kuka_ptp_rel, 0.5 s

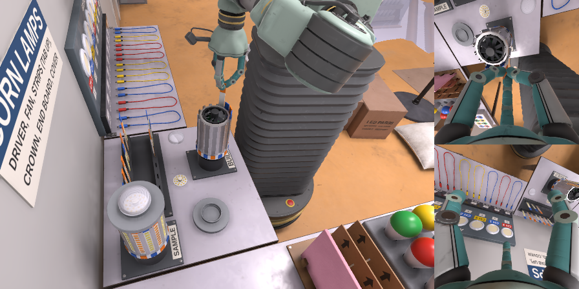R joints 128 4 -102 54 -103 133 92, 522 -22 1239, 0 0 -100, 0 100 0, 142, tips 0 -82 147, 71 41 147, -71 41 147. L joints 119 55 -99 132 -109 115 -23, 355 254 1050, 3 7 -100, 49 -87 -5, 0, tips 0 7 146, 7 -5 147, -7 -2 145. Torso joints 342. Base. Camera 450 822 1449, -11 -66 -75, -99 9 7

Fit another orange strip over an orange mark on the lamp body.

R: PTP_REL {A1 0.13, A2 0.02, A3 -0.05, A4 -0.06, A5 0.02, A6 0.12, A7 -0.14}
L: PTP_REL {A1 -4.36, A2 0.32, A3 -2.76, A4 2.21, A5 -3.90, A6 -4.62, A7 4.01}
L: GRIP(4.1)
SET_torso({t1 -0.9})
